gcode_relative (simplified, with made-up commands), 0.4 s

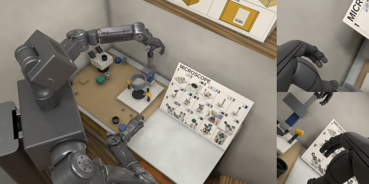R 397 141 88, 58 32 -75, 62 42 66, 55, tips 13 6 104, 20 73 105, 5 73 106, -8 34 55, -18 32 50. L 599 414 273, 1 1 -100, -100 -4 -1, 39, tips 17 -15 104, 20 -66 105, 5 -66 105, -8 -33 56, -18 -33 50. Base. Camera 149 -554 1278, 21 59 -78, 94 -34 0

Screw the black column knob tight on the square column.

T1 G91 G1 X0.0 Y0.7 Z-0.1 A0.0 B0.0 C0.0 S54.6
T2 G91 G1 X-5.8 Y11.5 Z-0.5 A0.0 B0.0 C0.0 S47.1
T2 M100 (thumb) -3.8 2.2 0.3
